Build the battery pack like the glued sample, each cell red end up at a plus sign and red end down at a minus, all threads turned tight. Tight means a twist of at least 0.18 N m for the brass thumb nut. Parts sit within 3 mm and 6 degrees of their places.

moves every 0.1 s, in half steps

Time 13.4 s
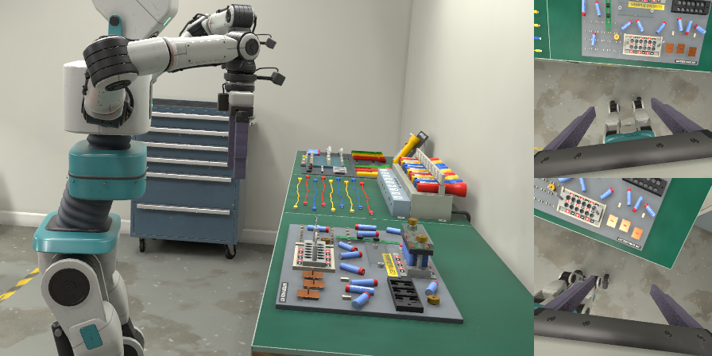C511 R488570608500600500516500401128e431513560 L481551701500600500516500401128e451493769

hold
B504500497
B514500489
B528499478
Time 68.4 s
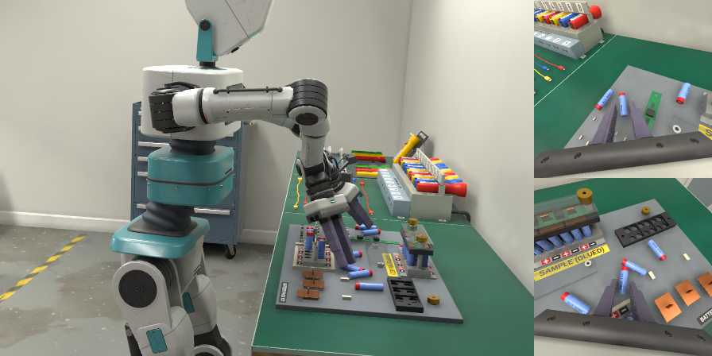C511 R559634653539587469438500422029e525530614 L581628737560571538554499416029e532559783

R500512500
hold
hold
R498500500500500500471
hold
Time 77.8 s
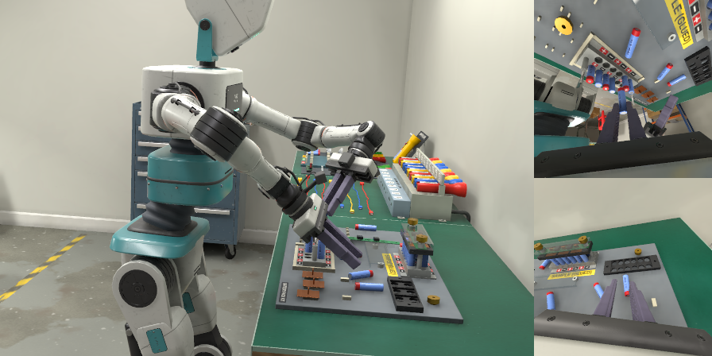C511 R561621620577564503484524404029e482544557 L543605671454571447576500435017e534568770

R506530494472484480500
R506524498472484480500e505538508
R504516500477486482500e496540506
R502508500481490485500
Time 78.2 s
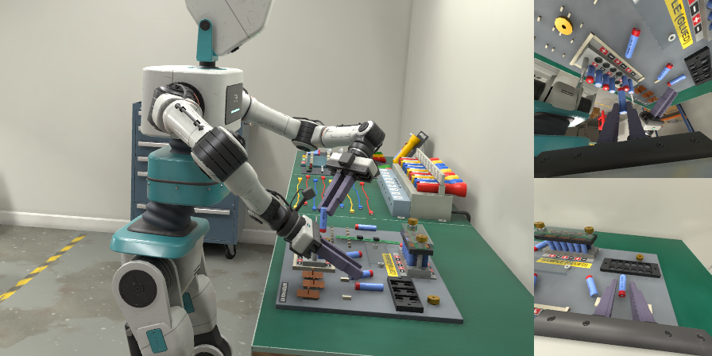C511 R562627620586552501498505400029e482553558 L543605671454571447576500435017e534568770

R500502500489494491500
R500500500
hold
hold
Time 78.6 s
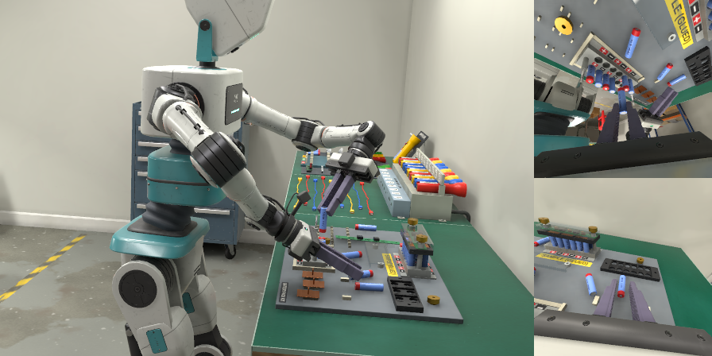C511 R562627619588548501501500400029e482555559 L543605671454571447576500435017e534568770

R500504500 L500530500
R500508500 L500560500500500502500
R502510502 L500560500
R502512502 L500548500
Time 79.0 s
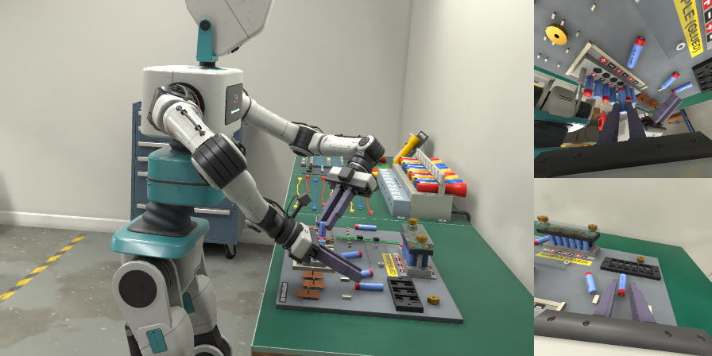C511 R562629620588548501501500400029e482556559 L543616671453570447576501435017e532572769

R500516500 L500538500500500500500
R500518500 L500532500
R500520500 L500526500
R500518500 L500520500
